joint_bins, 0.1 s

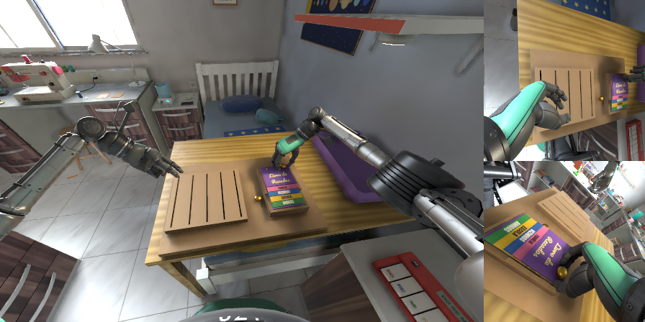R joints 70 24 -60 38 99 -87 -94, 573 -191 85, -1 0 -100, -19 98 0, 35, tips 15 22 124, 24 72 125, 6 71 125, -10 41 66, -22 40 59. L joints 31 50 -20 100 88 -87 67, 451 193 188, -38 -81 -45, -67 -9 73, 21, tips 11 -37 124, 21 -80 125, 4 -67 125, -10 -40 66, -22 -39 59. Torso joints 333. Base. Head -2 41. Camera 104 -3 555, 73 -2 -69, -3 -100 0

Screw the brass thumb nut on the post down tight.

128 128 128 128 128 128 128 75 128 131 128 128 125 128 128 125 128 128 128 128 128 128 128 128 128 128 128 128 128 128 56 128 128 128 128 128 128 128 128 128 128 128 128 128 128 128 128 128 128 128 128 128
